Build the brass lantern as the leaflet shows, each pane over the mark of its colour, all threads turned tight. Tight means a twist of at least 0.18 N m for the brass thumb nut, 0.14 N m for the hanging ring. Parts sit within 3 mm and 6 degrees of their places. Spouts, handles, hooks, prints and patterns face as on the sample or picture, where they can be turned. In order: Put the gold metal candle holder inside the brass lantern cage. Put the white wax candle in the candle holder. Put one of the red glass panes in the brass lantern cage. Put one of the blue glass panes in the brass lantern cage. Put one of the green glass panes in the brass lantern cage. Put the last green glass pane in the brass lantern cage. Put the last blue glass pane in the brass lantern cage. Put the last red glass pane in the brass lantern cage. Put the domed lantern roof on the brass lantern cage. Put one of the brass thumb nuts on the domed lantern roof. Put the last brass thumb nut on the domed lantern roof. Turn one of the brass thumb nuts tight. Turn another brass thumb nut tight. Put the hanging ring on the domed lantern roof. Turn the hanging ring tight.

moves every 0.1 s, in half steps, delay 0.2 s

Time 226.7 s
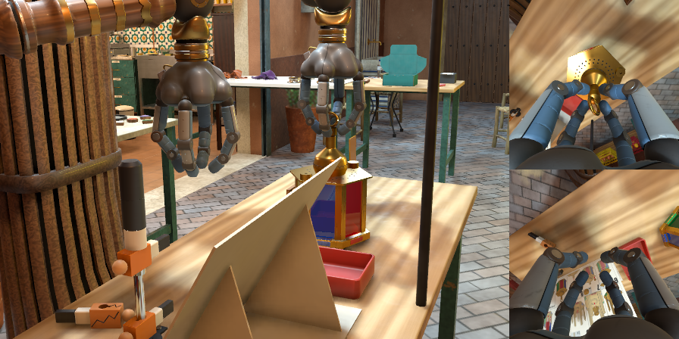C514 R472561495500600500599500484040t500470679i530500679m500530679r470500679e378501451 L539557556500600500513500599032t500526679i525501679m500474679r474500679e541479661

L497500504500402500500e491530496
L500498502500404500500
L500498502502404500500
L500500502500402500500e487534494
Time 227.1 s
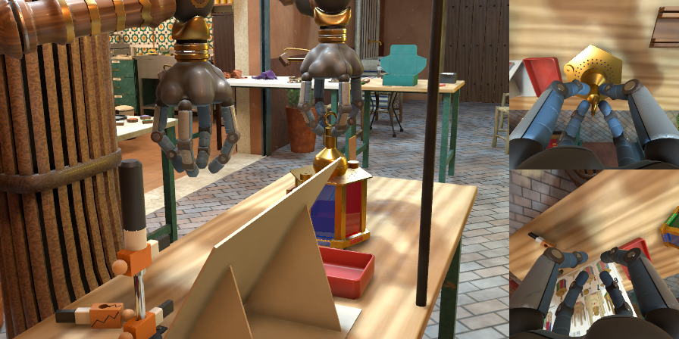C514 R472562495500600500599500484040t500470679i530500679m500530679r470500679e378501451 L539557557500600500451500587032t500526679i525501679m500474679r474500679e538486661

L497500504500402500500
L499498504500402500500
L497500504500402500500e481538490
L497500504500402498500
